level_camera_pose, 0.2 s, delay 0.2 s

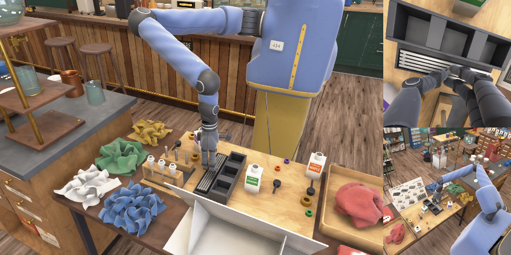R 72 744 820, 6 99 -10, -24 -8 -97, 0, tips 0 -11 176, 15 14 179, -15 2 175. Base. Camera 803, -1 56 83, 100 1 0
R518686455506599490476492403000t500500500i500500500m500500500 B500500500

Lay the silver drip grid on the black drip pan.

R518686456505600492476493403000t500510496i500484494m500496499
